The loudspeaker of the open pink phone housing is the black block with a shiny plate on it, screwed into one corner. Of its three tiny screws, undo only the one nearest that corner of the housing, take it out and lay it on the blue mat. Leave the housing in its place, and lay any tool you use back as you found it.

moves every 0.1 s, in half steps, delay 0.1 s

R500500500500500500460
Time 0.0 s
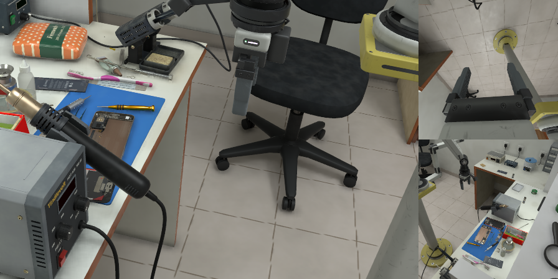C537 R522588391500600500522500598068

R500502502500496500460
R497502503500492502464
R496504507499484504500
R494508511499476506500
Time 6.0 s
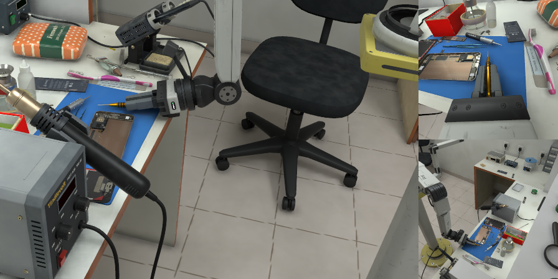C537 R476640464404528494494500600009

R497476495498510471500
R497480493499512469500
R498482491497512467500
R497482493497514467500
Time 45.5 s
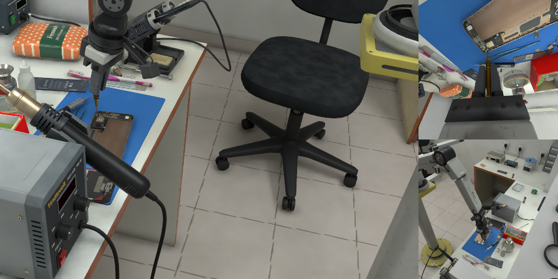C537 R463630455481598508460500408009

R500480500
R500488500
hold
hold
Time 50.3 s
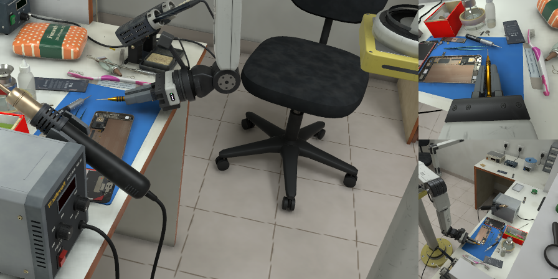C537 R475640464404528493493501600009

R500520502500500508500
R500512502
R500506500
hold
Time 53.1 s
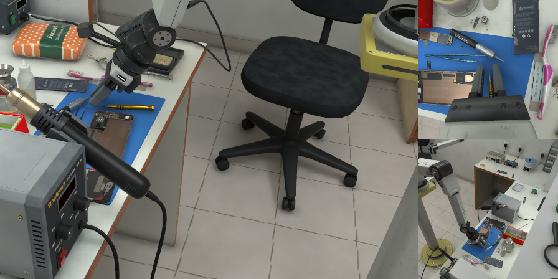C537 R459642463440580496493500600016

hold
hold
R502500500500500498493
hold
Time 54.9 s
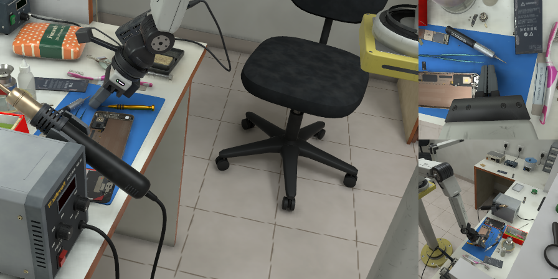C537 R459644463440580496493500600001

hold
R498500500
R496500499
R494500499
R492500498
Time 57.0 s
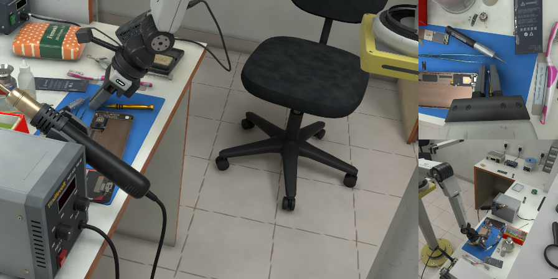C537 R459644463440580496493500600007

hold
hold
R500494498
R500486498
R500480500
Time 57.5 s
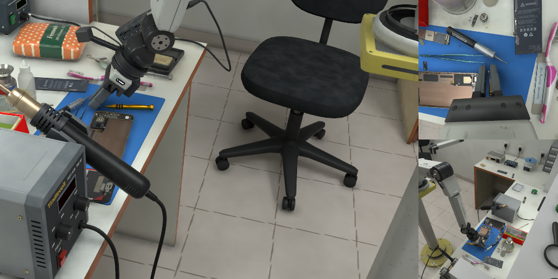C537 R459643463440580496493500600007

R500478500
R500484500
hold
hold
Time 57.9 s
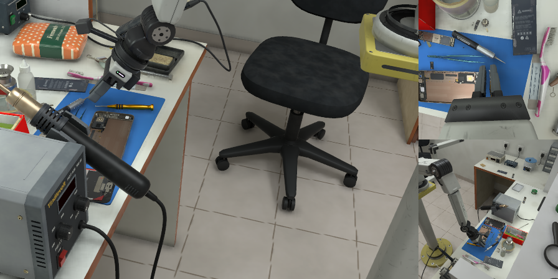C537 R459640463440580496493500600007

hold
R498510500
R498520500
R498520500
R500516500
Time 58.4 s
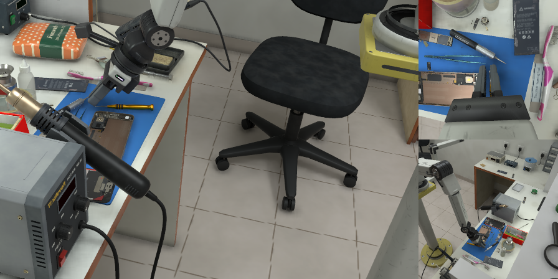C537 R459643463440580496493500600007

R500512500
R500508500
hold
hold
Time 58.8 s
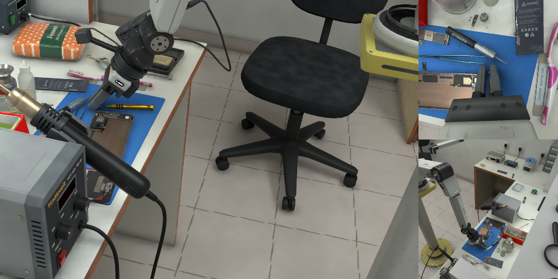C537 R459644463440580496493500600007

hold
R500500500500500500497
hold
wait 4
R498500500500500500496
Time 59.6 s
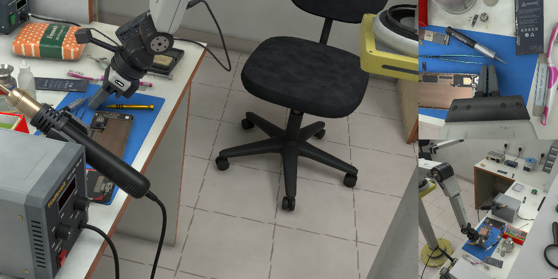C537 R459644463440580496493500600002

R496500499
R494500501
R492500500500500500509
R492500500
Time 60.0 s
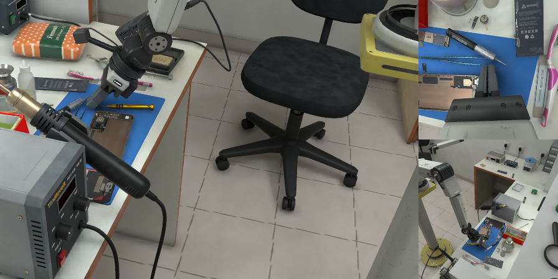C537 R458644463440580496493500600001

R494500499
R496500499
hold
hold
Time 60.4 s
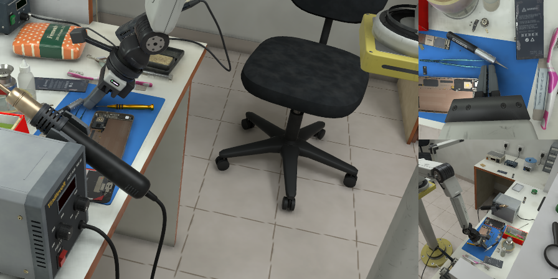C537 R457644463440580496493500600002

hold
R500502500500500500510
hold
R500500500
hold
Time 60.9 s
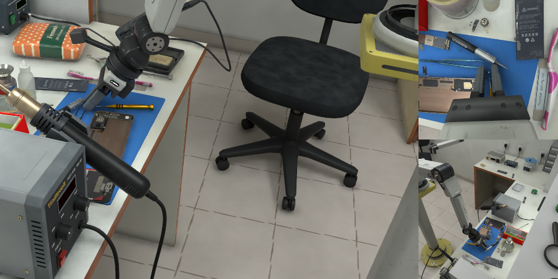C537 R457645463440580496493500600012

R500498500
R500494500
R502488500
R504482501
R512474501
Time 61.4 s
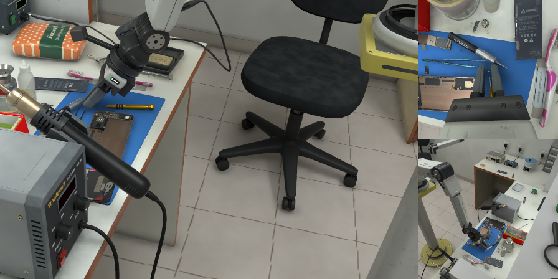C537 R457642463440580496493500600012

R526466502
R536462504500500500540
R544462503500500500540
R542466503500500500540
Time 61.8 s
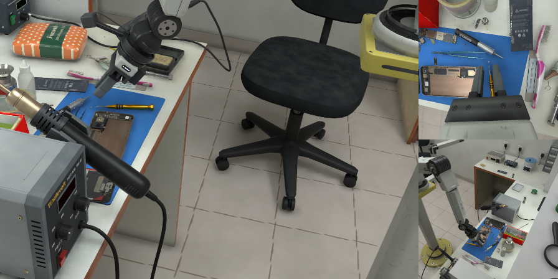C537 R464634463440580496493500600038

R532472503500500500530
R520480502
R512488501
R506494499
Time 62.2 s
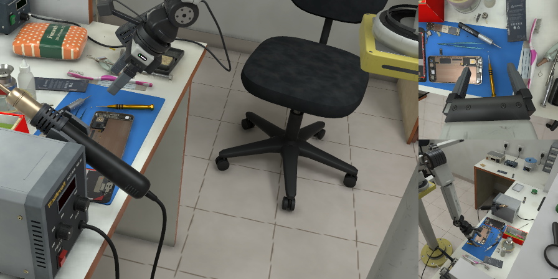C537 R469630464440580496493500600068

hold
hold
hold
hold
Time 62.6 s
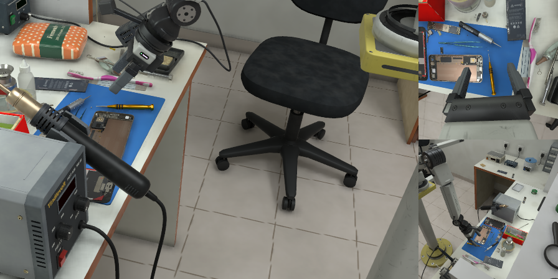C537 R470630464440580496493500600068

hold
hold
hold
hold
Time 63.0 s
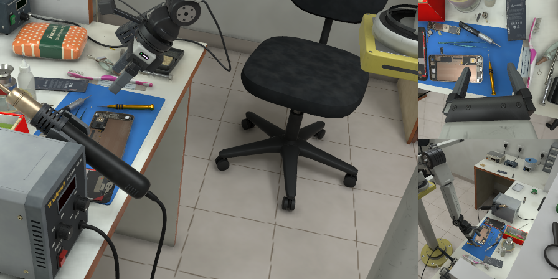C537 R470630464440580496493500600068

hold
hold
hold
hold
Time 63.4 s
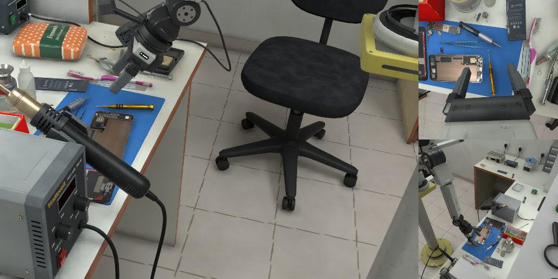C537 R470630464440580496493500600068

done
